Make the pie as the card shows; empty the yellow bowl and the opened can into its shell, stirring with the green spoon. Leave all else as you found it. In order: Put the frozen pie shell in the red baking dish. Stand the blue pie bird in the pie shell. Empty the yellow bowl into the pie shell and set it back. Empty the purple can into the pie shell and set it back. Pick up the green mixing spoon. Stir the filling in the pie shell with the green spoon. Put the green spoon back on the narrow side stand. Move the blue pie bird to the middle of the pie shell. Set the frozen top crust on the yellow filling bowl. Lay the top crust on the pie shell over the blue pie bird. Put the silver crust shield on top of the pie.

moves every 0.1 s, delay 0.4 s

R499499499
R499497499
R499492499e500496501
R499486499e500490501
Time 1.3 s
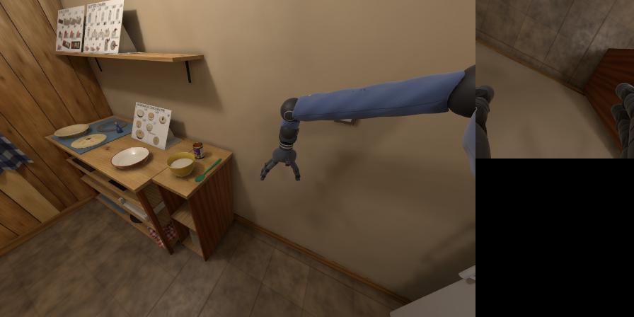C536 R553641405500600500400500509152t500408677i515590678m485590678e631518339 E505536

R498481499e499484501
R498477499e500482501
R499471500e500479500
R499474499e500480500
R499478499e500482501
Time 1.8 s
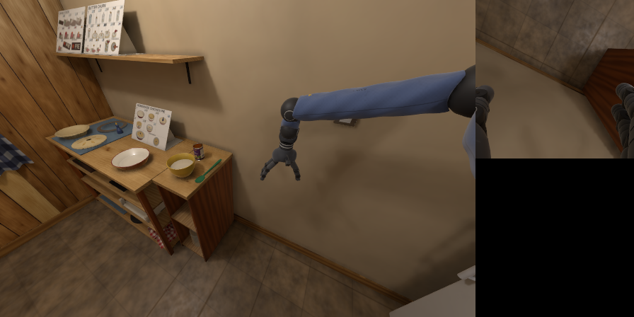C536 R553641405500600500400500509152t500408677i515590678m485590678e631517339 E505536

R499479499e500482501
R499477499e500481501
R499477499e500481501
R499477499e500481501
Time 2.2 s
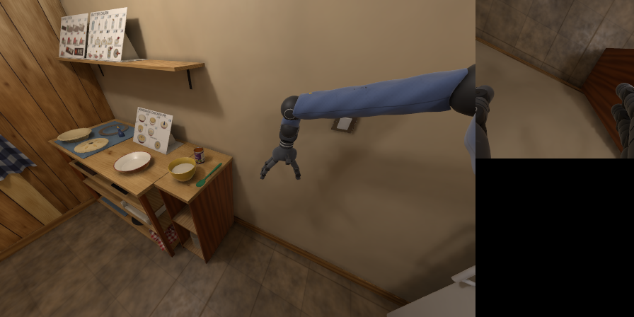C536 R553639405500600500400500509152t500408677i515590678m485590678e632516339 E505536

R499477499e500481501
R499477499e500481501
R499477499e500481501
R498478499e500482501
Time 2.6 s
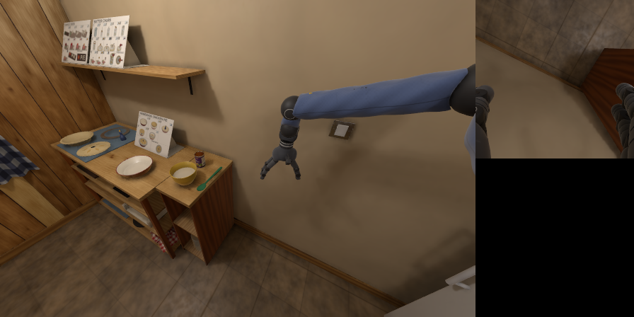C536 R553639405500600500400500509152t500408677i515590678m485590678e631516339 E505536

R498478499e500482501
R499478499e500481501
R499477499e500480501
R499477498e500480501
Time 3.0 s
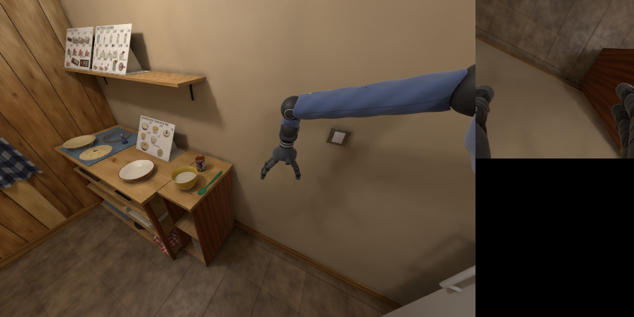C536 R553639405500600500400500509152t500408677i515590678m485590678e631517339 E505536

R498479498e500481502
R499484499e499486502
R499491499e499493502
hold
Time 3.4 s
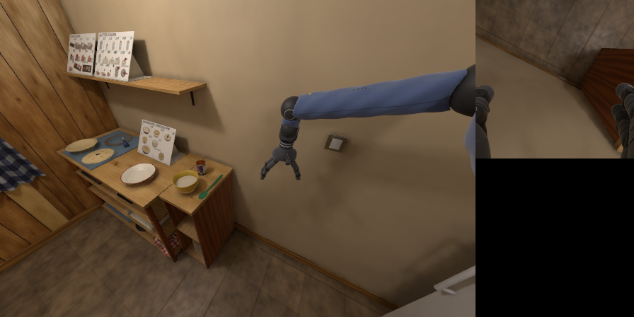C536 R553639405500600500400500509152t500408677i515590678m485590678e631516339 E505536

hold
hold
hold
hold
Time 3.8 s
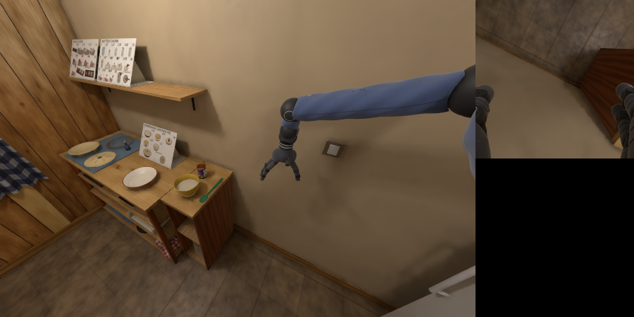C536 R553641405500600500400500509152t500408677i515590678m485590678e631519339 E505536

hold
B500503499
B501507499
B502511498
B502514497
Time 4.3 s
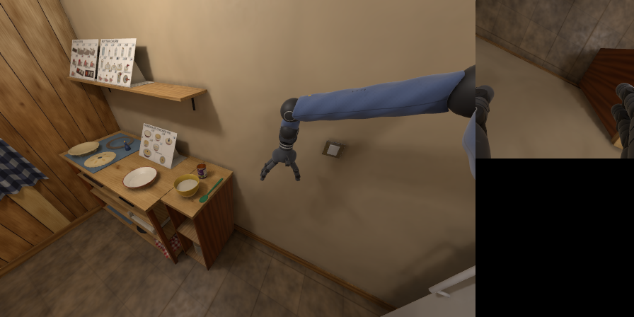C536 R553641405500600500400500509152t500408677i515590678m485590678e631518339 E505536

B503518496
B504522496
R499498499 B504526495
B504530495
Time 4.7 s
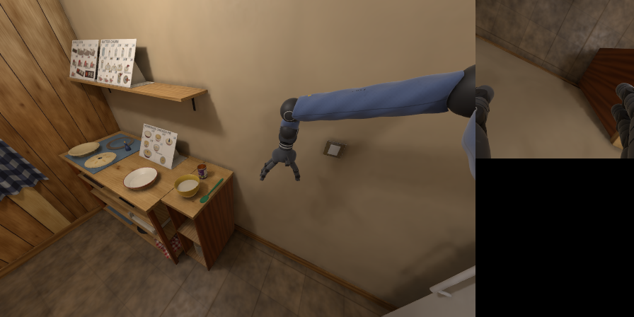C536 R552641405500600500400500509152t500408677i515590678m485590678e630518339 E505536

B505534494
B506537493
B506540492
B506543492
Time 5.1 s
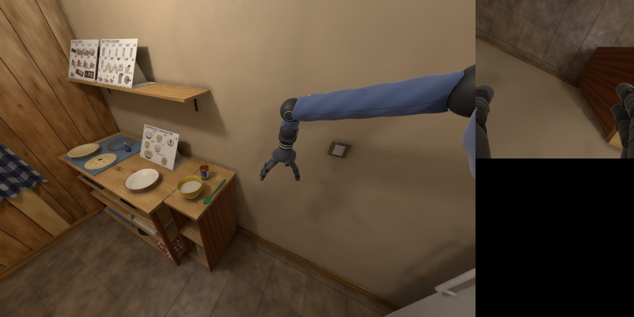C536 R552641405500600500400500509152t500408677i515590678m485590678e630518339 E505536

B507546492
B508550491
B509553490
B509555489
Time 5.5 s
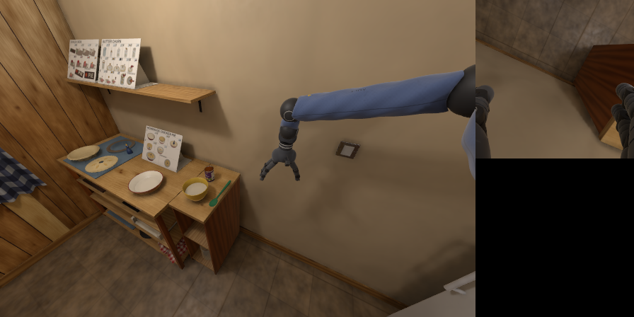C536 R552641405500600500400500509152t500408677i515590678m485590678e629518339 E505536

B509558489
B509561489
B510563488
B511565487
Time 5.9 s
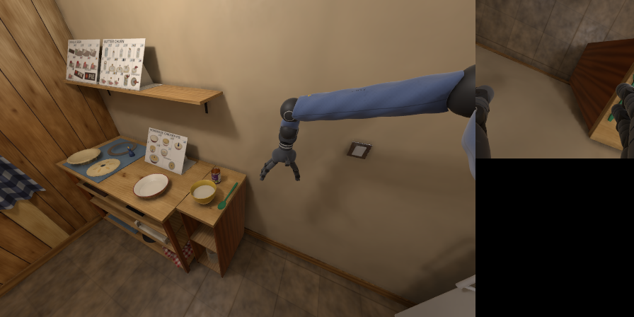C536 R552641405500600500400500509152t500408677i515590678m485590678e628518339 E505536

B511567487
B511569487
B511571487
B511572487
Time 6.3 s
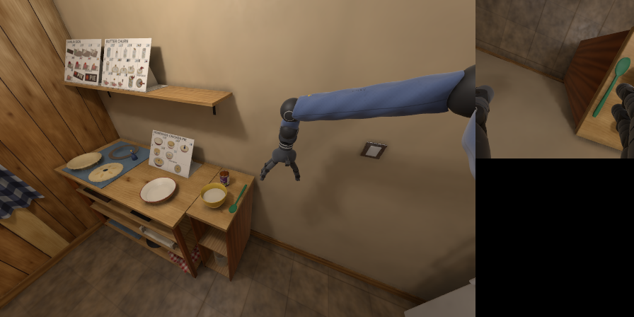C536 R553641405500600500400500509152t500408677i515590678m485590678e628518339 E505536

B512573486
B512574486
B512576486
B512577486
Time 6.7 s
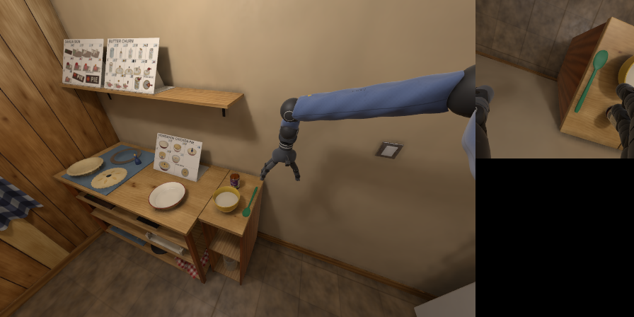C536 R553641405500600500400500509152t500408677i515590678m485590678e628518339 E505536

B513577485
B513577485
B513578485
B512577486
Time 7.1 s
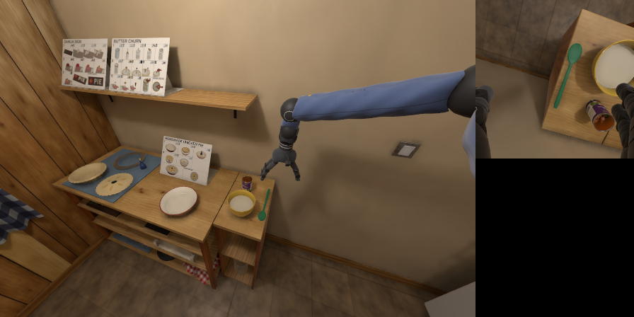C536 R553641405499600500400500509152t500408677i515590678m485590678e631518339 E505536

B512578486
B512577486
B512576485
B512575486
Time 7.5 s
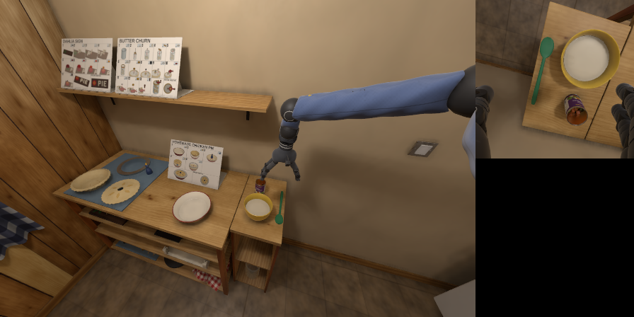C536 R553641405500600500400500509152t500408677i515590678m485590678e628518339 E505536

B512574486
B512573486
B512572486
B512570487
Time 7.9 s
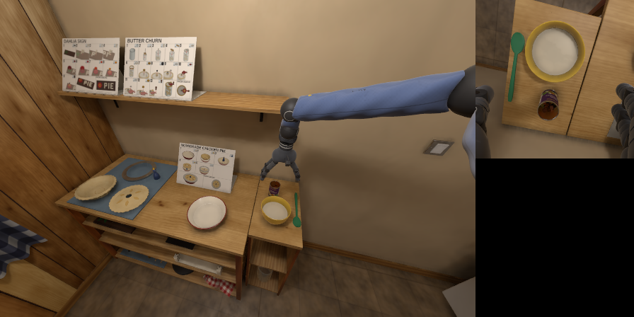C536 R553641405500600500400500509152t500408677i515590678m485590678e628518339 E505536

B511568487
B510567488
B510565488
B510562488
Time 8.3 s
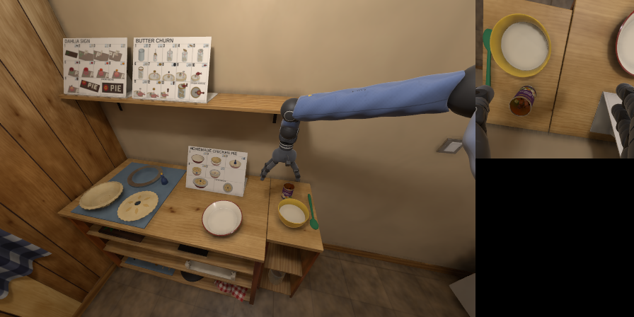C536 R553641405500600500400500509152t500408677i515590678m485590678e629518339 E505536

B510560488
B509558489
B509555490
B508551491
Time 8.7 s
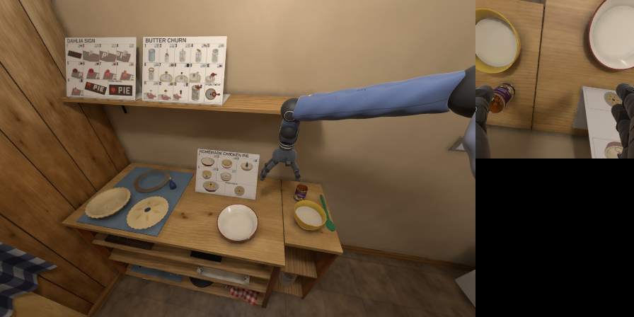C536 R553641405500600500400500509152t500408677i515590678m485590678e629518339 E505536

B508548491
B507545491
B506543492
B506539493
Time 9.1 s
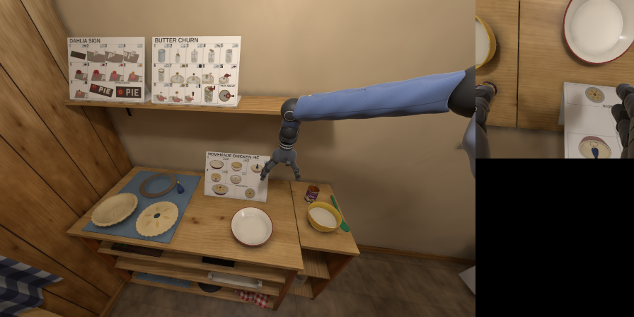C536 R553641405500600500400500509152t500408677i515590678m485590678e630518339 E505536

B506535493
B505532494
B504529495
B504525495
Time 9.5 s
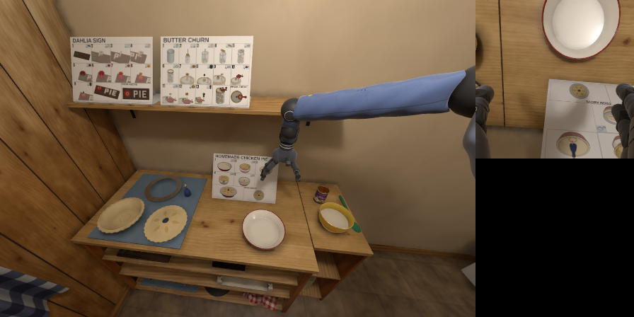C536 R553641405500600500400500509152t500408677i515590678m485590678e630518339 E505536

B503521496
B503517497
B502514497
B501510498
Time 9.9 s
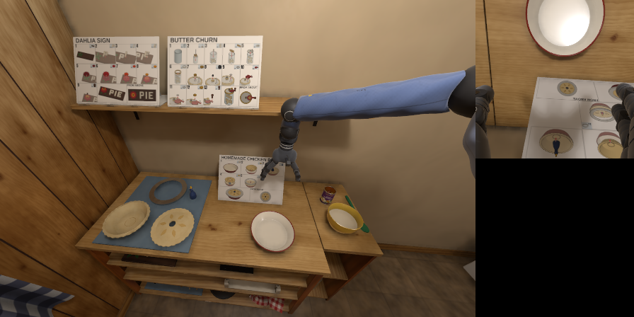C536 R553641405500600500400500509152t500408677i515590678m485590678e631518339 E505536

B501506499
hold
hold
hold
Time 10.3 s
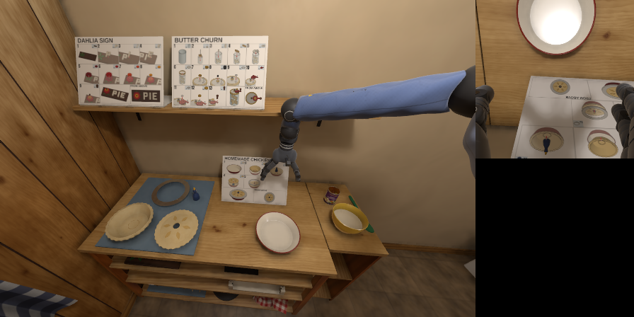C536 R553641405500600500400500509152t500408677i515590678m485590678e632518338 E505536

hold
hold
E498504
E492520
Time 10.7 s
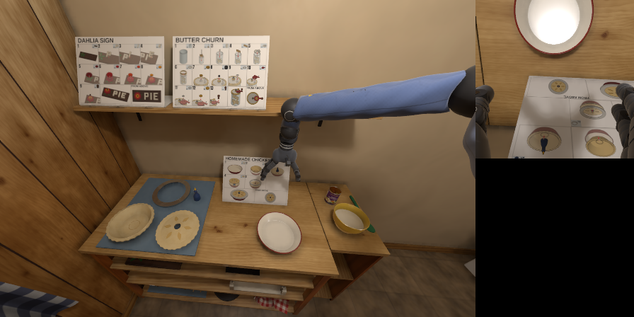C536 R553641405500600500400500509152t500408677i515590678m485590678e632518339 E505536

E483542
E478555
E481546
hold
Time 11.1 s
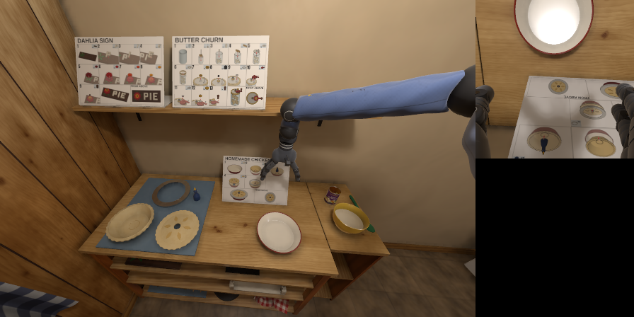C536 R552641405500600500400500508152t500408677i515590678m485590678e631518339 E505536

hold
hold
hold
hold
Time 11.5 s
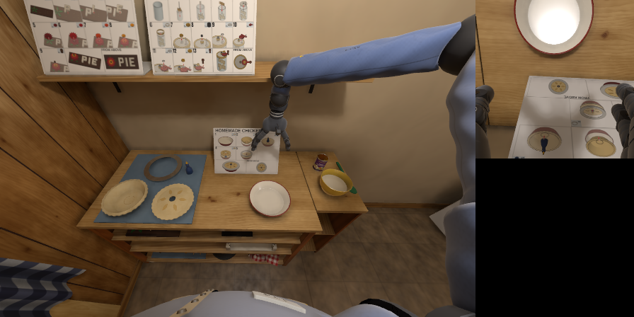C548 R538637411500600500400500500152t500408677i515590678m485590678e622514352 E501547

hold
R491501495501501501500t500501500i500499500m500499500
R481504491502502502500t500510500i500490500m500490500
R467508485502504504500t500512500i500488500m500488500
R455511481503505505500t500511499i500489499m500489499e490514509
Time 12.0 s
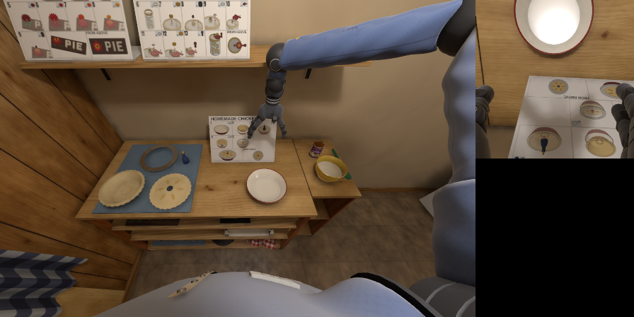C549 R536636412500600500400500499152t500408677i515590678m485590678e620514353 E500549

R447514477504506506500t500508499i500490499m500490499e486516511
R443513477505506507500t500507500i500489500m500489500e487518511
R443515475505506507500t500506500i500488500m500488500e486522512
R444515475505507507500t500506500i500488500m500488500e482523513
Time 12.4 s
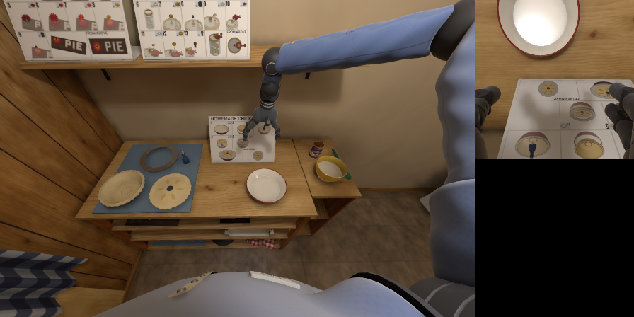C549 R523640407495600503400495504135t500420677i515578678m485578678e618518356 E500549

R443515474504507508500t500507500i500488500m500488500e480523513
R442515475504506508500t500508500i500488500m500488500e478522513
R442515475504506508500t500508500i500488500m500488500e475524513
R442515475504506508500t500509500i500488500m500488500e473526513
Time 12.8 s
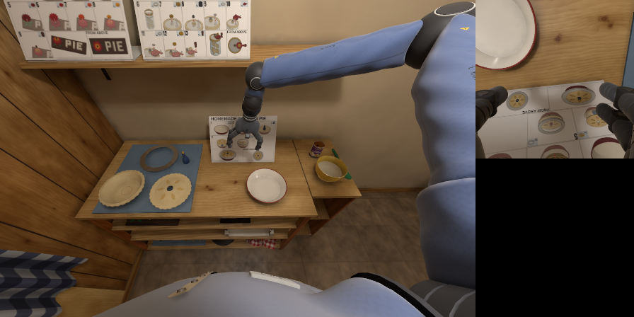C549 R500646397487599511402485513113t500428677i515564678m485564678e609525361 E500549

R443516476504506508500t500509500i500488500m500488500e469528513
R442516476504506509500t500510500i500488500m500488500e466528512
R442516475503506509500t500510500i500488500m500488500e466527510
R443515475503506509500t500510500i500488500m500488500e464530509
